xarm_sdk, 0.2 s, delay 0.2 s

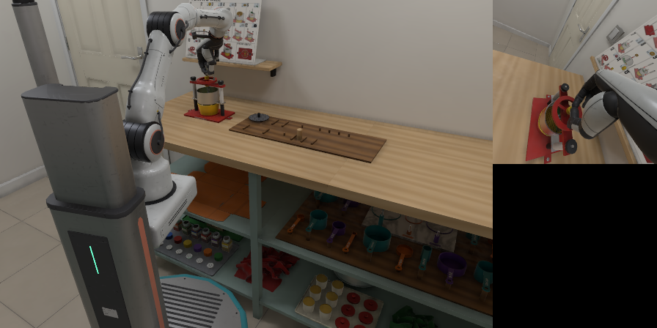R 779 65 1056, 2 1 -100, 71 70 2, 0, tips 25 55 155, 26 74 157, 9 62 105, -14 57 94, -30 56 85. Base. Camera -795 -582 1495, 84 25 -48, 27 -96 -3
arm.set_servo_cartesian([778.6, 65.5, 1055.5, 178.9, 0.5, 134.7])
arm.set_gripper_position(0)
arm.move_thumb(24.5, 55.2, 155.0)
arm.move_index(26.4, 74.4, 157.5)
arm.move_middle(9.3, 62.1, 105.5)
arm.move_ring(-13.7, 56.9, 94.0)
arm.move_little(-30.4, 55.6, 84.7)
base.move(0.0, 0.0, 0.0)

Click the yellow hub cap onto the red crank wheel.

arm.set_servo_cartesian([778.9, 65.4, 1049.7, 178.9, 0.5, 134.7])
arm.move_thumb(24.5, 57.4, 153.1)
arm.move_index(27.3, 71.9, 155.2)
arm.move_middle(9.3, 62.2, 100.6)
arm.move_ring(-13.7, 56.9, 90.0)
arm.move_little(-29.4, 55.6, 80.7)
base.move(0.2, 0.1, 0.0)
